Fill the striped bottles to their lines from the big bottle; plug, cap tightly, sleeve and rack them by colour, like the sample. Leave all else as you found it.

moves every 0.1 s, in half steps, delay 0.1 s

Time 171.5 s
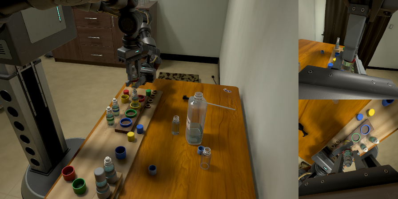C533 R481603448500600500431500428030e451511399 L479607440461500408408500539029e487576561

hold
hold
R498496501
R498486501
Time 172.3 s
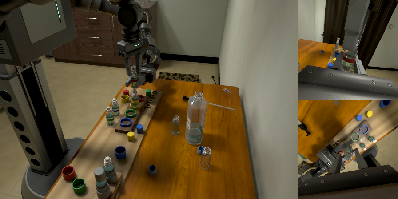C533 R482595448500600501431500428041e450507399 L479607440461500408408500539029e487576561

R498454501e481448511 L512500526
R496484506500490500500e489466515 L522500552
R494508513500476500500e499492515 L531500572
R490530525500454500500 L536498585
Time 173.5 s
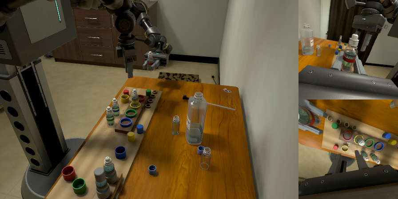C533 R475609465499600500534500406041e452507415 L495607480461500408408500539029e481568587

R481558546499412498500e511542547
R482558548502412499500e513558536
R481558546502414499500e513566529
R483556541502418499500e509566531
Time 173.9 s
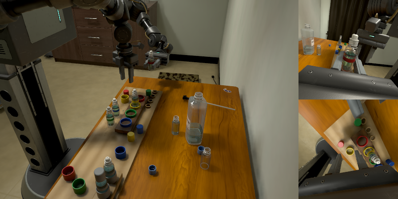C533 R471620473500600500578500437041e454516424 L496607482461500408408500539029e480568588

R484552536500424500500e507562525
R490540525500442500500e504552518
R494526513500462500500e502528510
R498514505500482500500e500512506
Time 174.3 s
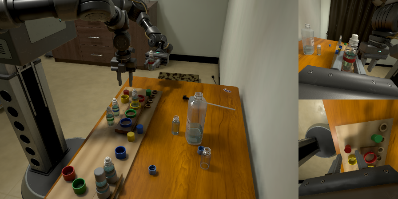C533 R468631481499600500599501486041e455528430 L496607482461500408408500539029e480567588

R498506501
hold
hold
hold
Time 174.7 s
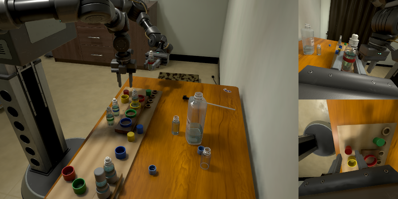C533 R468632481499600500600501491041e455530431 L496607482461500408408500539029e480568588

R500510500
R499524498501498497500e502532493
R499540498e504552492 Le502496499
R501548497500500500500e502562495
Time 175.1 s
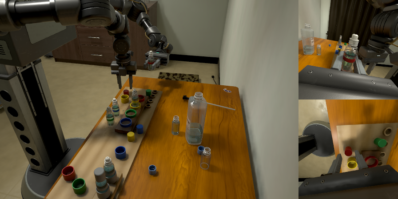C533 R468635481500600500600500492041e456532430 L496607482461500408408500539029e480568588

R501542497e499550498
R497532499500500500469e499540498
R500514500e500518500
Re500506500
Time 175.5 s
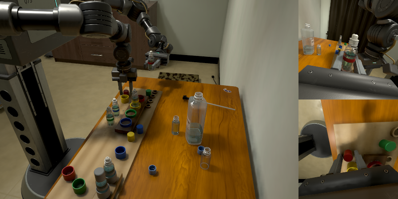C533 R468643481500600500600500492030e456543429 L496607482461500408408500539029e480567587

hold
R498496501
R500484500500494500500
R500468500500484500500 L499498498
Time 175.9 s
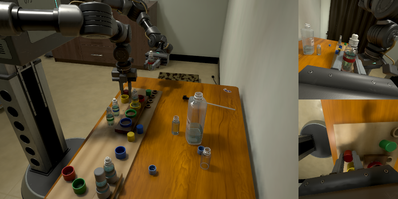C533 R468643481500600500600500492025e456543429 L496607482461500408408500539029e480567587

R499438498500468500500 L494498489
R499412498500456500500 L488498473
R502396493500448500500 L478500448
R505396485500444500500 L469500428
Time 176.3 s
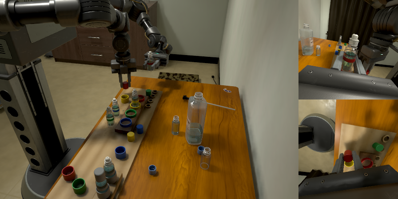C533 R468629481500600500599500516025e456533428 L495607478461500408408500539029e481567586

R514402465500442500500 L463500413
R520410445498442501500 L461500408
R527416430499442503500 L460500406
R531422422501442502500 L461498408
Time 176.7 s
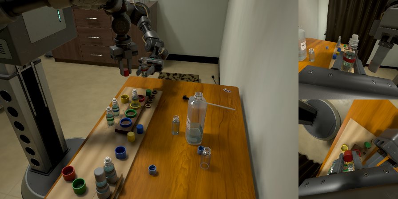C533 R471610473500600500584500554025e454515422 L487607461461500408408500539029e484571577

R534424419500442500500 L462498412
R532426420500442500500 L465498419
R529430425500444500500 L473500440
R527440430500450500500 L483500460
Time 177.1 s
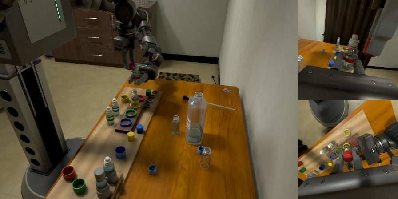C533 R478594457500600501556499583025e449501409 L480607444461500408408500539029e486575565

R519468448498462501500 L491500482
R515492467497476499500
R509512484497488499500
R505516492
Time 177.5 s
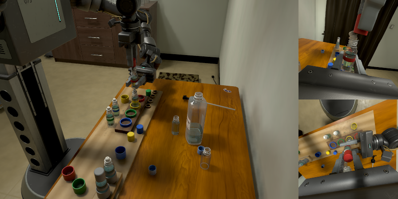C533 R481588448500600501535499594025e445494402 L479608440461501408408499539029e487576561

R499518498
hold
hold
hold
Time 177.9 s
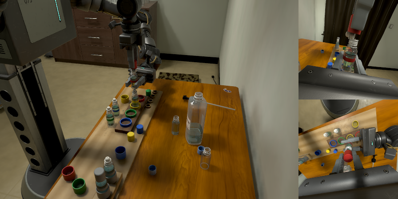C533 R482590446501600499535501594025e445495402 L478608441461500408408500539029e487576561

hold
R496508506
hold
R496506506
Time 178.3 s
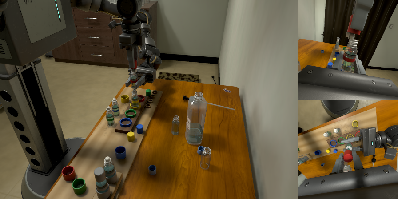C533 R482589446501600499535501594025e445495402 L478608441461500408408500539029e486576561

R496506506
R496504506
R495502504
R495502504
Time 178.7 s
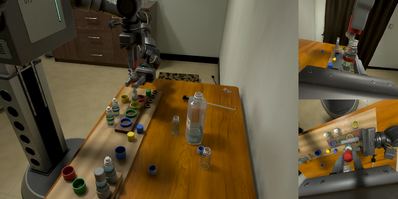C533 R482589447501600499535500594025e445494402 L478608441461500408408500539029e487576561

R495502504 L501496497
hold
R497504503
hold
